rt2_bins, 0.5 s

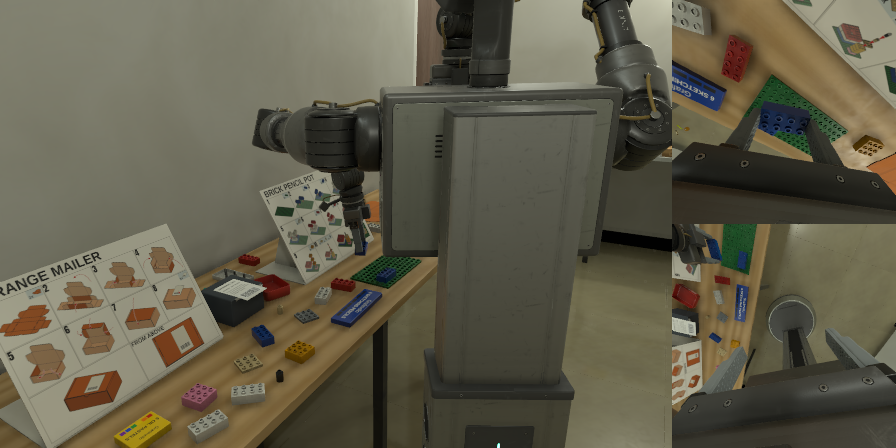R 317 5 485, 0 0 -100, 0 -100 0, 110. L 560 220 102, -3 -16 -99, 99 -12 0, 62. Base. Camera -822 207 633, 95 6 -32, 5 -100 -3

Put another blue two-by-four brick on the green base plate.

0 128 128 128 128 128 128 0 144 105 90 128 129 61 133 128 128 128
